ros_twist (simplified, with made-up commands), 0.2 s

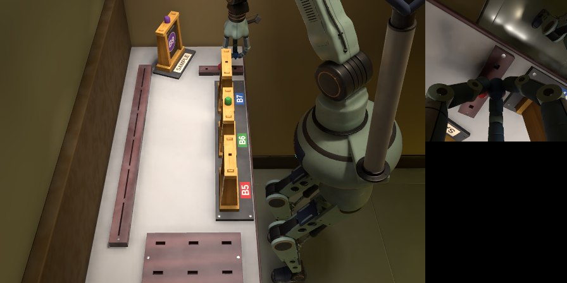R 256 -363 92, 0 -1 -100, 0 100 -1, 17, tips 0 -17 146, 15 9 146, -14 8 147. Base. Camera 336 952 1095, 0 -66 -75, -100 0 -1

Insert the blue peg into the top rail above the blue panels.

twist: {linear: {x: 0.001, y: 0.006, z: 0.212}, angular: {x: 0.01, y: -0.01, z: 0.00}}
gripper: {position: 0.002}
thumb: {thumb_x: 0.000, thumb_y: 0.006, thumb_z: -0.002}
index: {index_x: 0.000, index_y: 0.000, index_z: 0.000}
middle: {middle_x: 0.000, middle_y: 0.000, middle_z: 0.000}
cmd_vel: {linear: {x: 0.000, y: 0.000}, angular: {z: 0.00}}
